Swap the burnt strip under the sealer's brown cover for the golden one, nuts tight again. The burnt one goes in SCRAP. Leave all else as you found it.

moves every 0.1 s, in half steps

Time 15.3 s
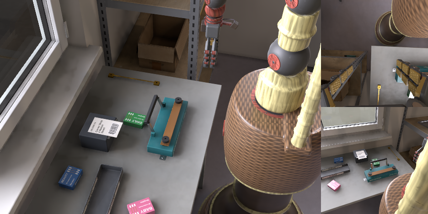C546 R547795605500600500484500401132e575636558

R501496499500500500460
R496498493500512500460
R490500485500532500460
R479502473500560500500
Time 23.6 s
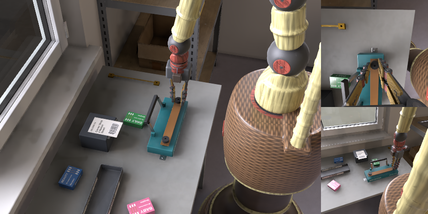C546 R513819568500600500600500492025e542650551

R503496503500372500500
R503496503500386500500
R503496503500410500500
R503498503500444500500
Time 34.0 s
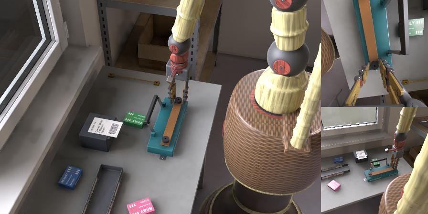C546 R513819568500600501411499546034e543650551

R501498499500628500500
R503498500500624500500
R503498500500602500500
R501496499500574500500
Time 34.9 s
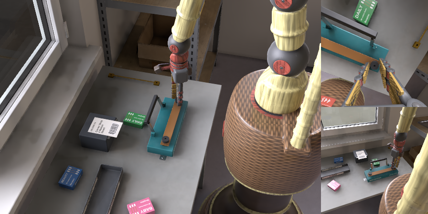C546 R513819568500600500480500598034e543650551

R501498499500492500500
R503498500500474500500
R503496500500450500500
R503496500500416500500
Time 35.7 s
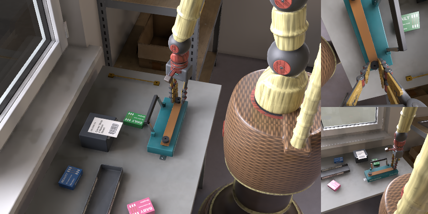C546 R513819568500600500408500538026e543650551

R501498499500370500500
R501498499500372500500
R501498499500372500500
R501498499500372500500
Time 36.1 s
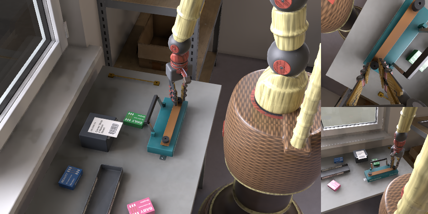C546 R513819568500600500412500452026e543650551

R501498499500370500500
R501498499500370500500
R501498499500370500500
R501498499500372500500
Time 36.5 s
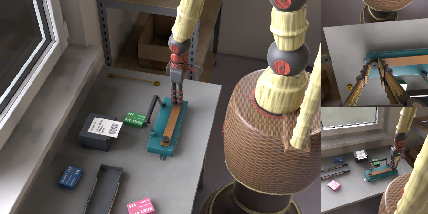C546 R513819568500600501482500402026e543650551

R501498499500372500500
R501498499500372500500
R501498499500370500500
R503498500500370500500
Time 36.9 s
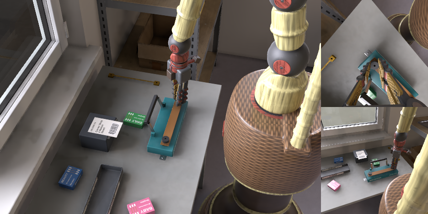C546 R513819568499600500565501424026e543650551

R503498500500370500500
R503498500500372500500
R503498500500372500500
R501498499501372499500
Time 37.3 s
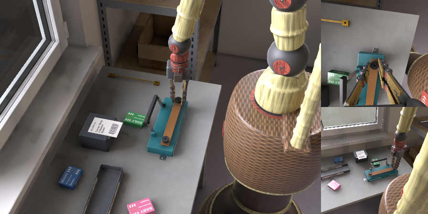C546 R513819568499600500600501502026e543650551

R501498499501374499500
R503498500500396500500
R503498500500426500500
R503498500500462500500
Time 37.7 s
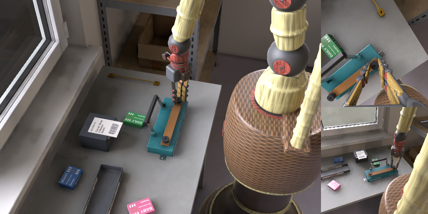C546 R513819568500600500574500567026e543650551

R503498500500486500500
hold
hold
R503498500500502500510
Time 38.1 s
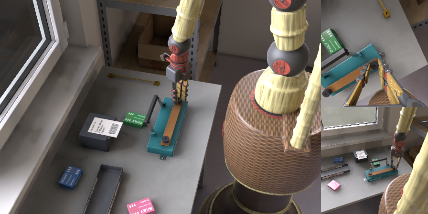C546 R513819568500600501570500572026e543650551

R503498500500508500509
R501498501500528500500
R501498501500550500500
R500498500500584500500
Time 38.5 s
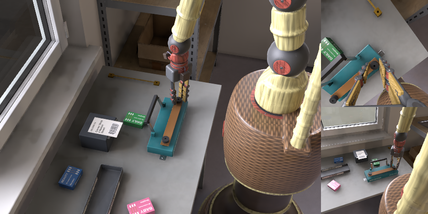C546 R513819568500600500585500553035e543650551

R500496500500610500500
R501496499500624500500
R503496500500628500500
R503498500501628501500
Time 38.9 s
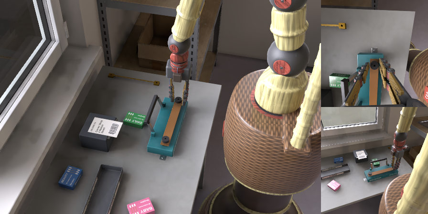C546 R513819568500600500596500471035e543650551

R501498501501628501500
R501498499500628500500
R501496499500630500500
R503496500500630500500
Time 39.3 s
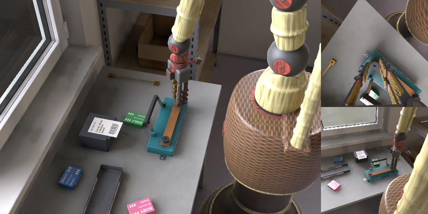C546 R513819568500600501538501408035e543650551

R503498500500628500500
R503498500500628500500
R501498499500628500500
R501496499500628500500
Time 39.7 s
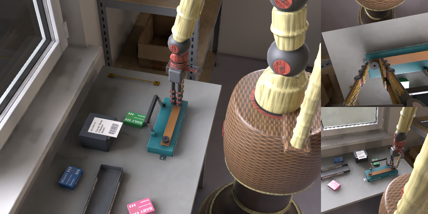C546 R513819568500600501453500412035e543650551

R503498500500628500500
R503498500500630500500
R501498499501630501500
R501496499501628501500
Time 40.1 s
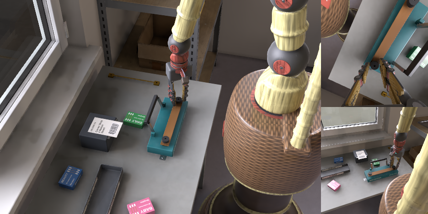C546 R513819568500600501402500481035e543650551

R501496499500628500500
R501496499499628501500
R501498499500628500500
R501498499500628500500
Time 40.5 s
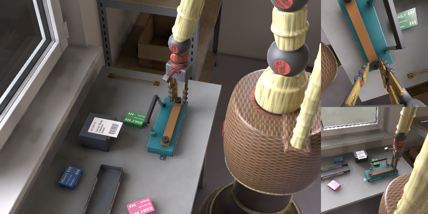C546 R513819568500600500423500564035e543650551

R500496500500628500500
R500496500501630501500
R501496499501624501500
R501498499500602500500
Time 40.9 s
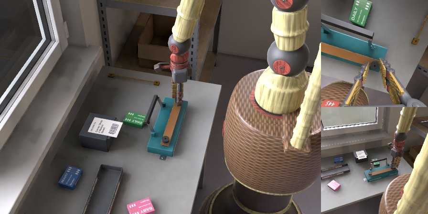C546 R513819568500600500498500600035e543650551

R501498499500572500500
R501498501500540500500
hold
hold
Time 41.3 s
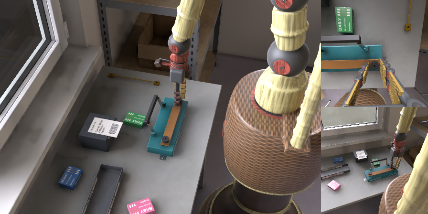C546 R513819568500600500523500597035e543650551

R501496499
hold
R501496499500498500487
R503498500500496500500
R503498500500482500500
R501498499500464500500
